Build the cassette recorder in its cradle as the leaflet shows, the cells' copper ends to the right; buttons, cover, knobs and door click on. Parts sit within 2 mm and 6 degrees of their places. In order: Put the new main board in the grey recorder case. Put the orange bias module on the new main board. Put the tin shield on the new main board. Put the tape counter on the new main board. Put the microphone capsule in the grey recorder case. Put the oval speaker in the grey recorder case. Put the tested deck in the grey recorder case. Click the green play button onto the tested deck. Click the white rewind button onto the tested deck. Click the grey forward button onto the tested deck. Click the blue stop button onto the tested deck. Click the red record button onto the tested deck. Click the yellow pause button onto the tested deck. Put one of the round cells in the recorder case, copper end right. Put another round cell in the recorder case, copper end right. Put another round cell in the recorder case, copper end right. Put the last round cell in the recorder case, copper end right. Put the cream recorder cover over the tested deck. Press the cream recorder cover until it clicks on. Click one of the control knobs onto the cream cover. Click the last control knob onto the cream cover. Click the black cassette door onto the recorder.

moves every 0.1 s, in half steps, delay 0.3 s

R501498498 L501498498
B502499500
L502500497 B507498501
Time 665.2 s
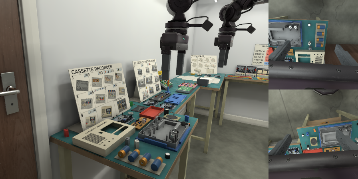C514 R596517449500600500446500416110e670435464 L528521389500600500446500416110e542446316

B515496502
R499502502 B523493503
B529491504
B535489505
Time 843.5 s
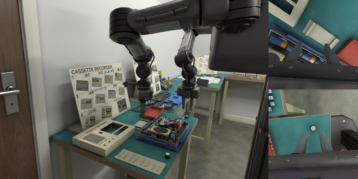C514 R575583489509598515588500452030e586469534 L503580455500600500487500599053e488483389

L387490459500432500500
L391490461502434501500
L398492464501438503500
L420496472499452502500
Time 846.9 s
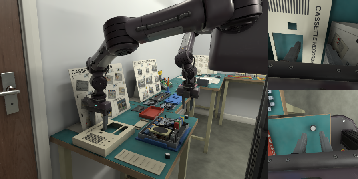C514 R575583489509598515588500452030e586469534 L458592440500600500413500549061e488491380

L501496498500500500490
L501478498500500500490e498484499
L506456499500500500490e493472493
L528430502
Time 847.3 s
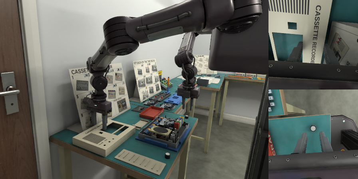C514 R575583489509598515588500452030e586469534 L459592440500600500413500549049e488491380

L554418506500500500500
L586428516e492466487
L612450521e495460507
L627472524e499466526
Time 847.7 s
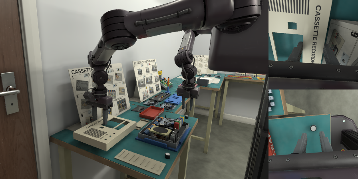C514 R575583489509598515588500452030e586469534 L462582441500600500413500549049e485484375

L629486524e503468538
L629490524e507484546
L629488524e511488554
L628494523e515490559
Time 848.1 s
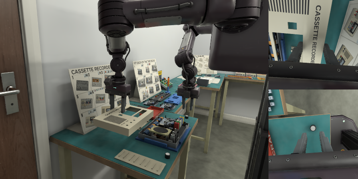C514 R575583489509598515588500452030e586469534 L490572447499600500412499548049e485476378

L620500520e521500565
L596514515
L568528511
L534534504
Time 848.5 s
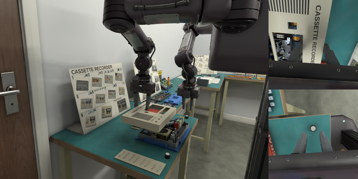C514 R575583489509598515588500452030e586469534 L517571452499600500412499548049e488475391

L511534498
L501528498
L499520497
L501508498
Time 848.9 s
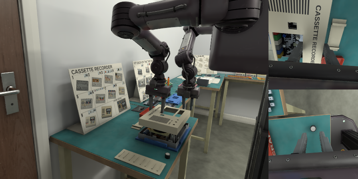C514 R575583489509598515588500452030e586469534 L526578454500600500413500549049e491480397

hold
hold
hold
hold
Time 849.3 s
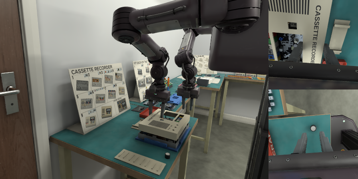C514 R575583489509598515588500452030e586469534 L526581454500600500413500549049e491482397

hold
hold
L501498496
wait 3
L501502498
L501506498
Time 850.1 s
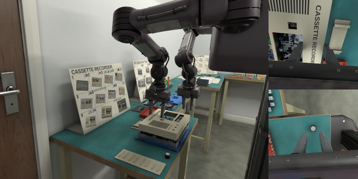C514 R575583489509598515588500452030e586469534 L526581454500600500413500549049e491482397

L499510497
L499510497
L501508496
L502506497
L501504498
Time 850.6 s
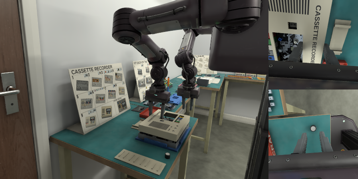C514 R575583489509598515588500452030e586469534 L526583454500600500413500549049e492483397

hold
hold
R501498498500500500504 L501500496500500500514
L501500496502498501508
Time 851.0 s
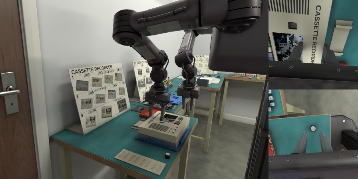C514 R575583489509598515588500452030e586469534 L526585454500600500413500549049e492484397

hold
L501500498500500500500
hold
hold
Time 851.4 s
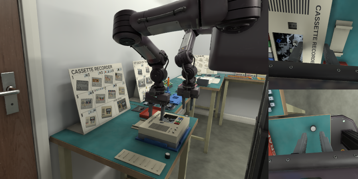C514 R575583489509598515588500452034e586469534 L526584454500600500412500548049e492484397

R501504498 L499496497
R502524501e509526504 L499488497
R503544502e525552510 L501482496
R505550506e528556505 L503482495
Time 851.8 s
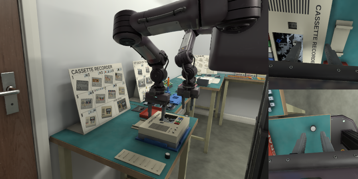C514 R575584489509598515588500452034e586469534 L526584454500600500412500548057e492484397

R505544506e525546503 L506484487
R503532502e520534502 L518490459
R503520499e515520503 L532496432
R501510498 L534500426
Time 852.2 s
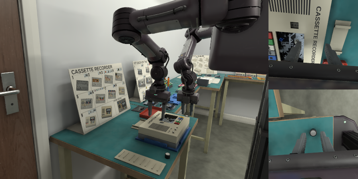C514 R576595491509598515588499452034e591480536 L527581452500600500412500548057e491482396

R501502498 L527502436
L516508463
L506512487
L501514498
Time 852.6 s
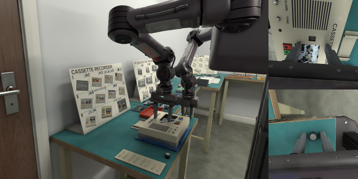C514 R576597491509598515588500452034e593483536 L533581439500600500412500548057e488483389

L501516498
L501518498
L501520498
L501520498
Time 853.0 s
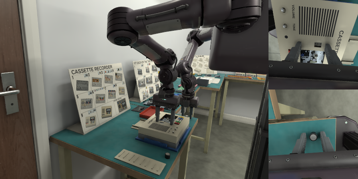C514 R576597491509598515588500452034e593483536 L534583438500600500413500548057e488484388

hold
L501512498
L501502498
L501494498e499492502
L501488498e497486501
